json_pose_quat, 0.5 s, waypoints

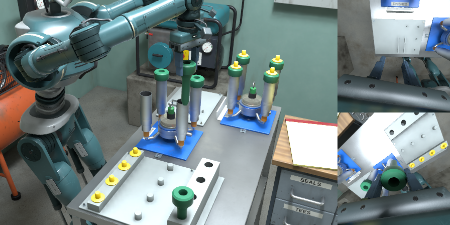R 522 -176 344, 1 0 -100, -56 -83 0, 54. L 479 271 272, 1 -1 -100, -40 -92 0, 42. Base. Camera 650 -1209 783, -15 86 -49, 98 18 2
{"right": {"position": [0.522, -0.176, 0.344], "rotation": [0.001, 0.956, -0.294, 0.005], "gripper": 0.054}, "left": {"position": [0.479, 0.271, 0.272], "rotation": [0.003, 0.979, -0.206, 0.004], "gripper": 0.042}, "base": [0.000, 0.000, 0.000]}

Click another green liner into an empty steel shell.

{"right": {"position": [0.511, -0.132, 0.345], "rotation": [0.000, 0.961, -0.276, 0.001], "gripper": 0.044}}
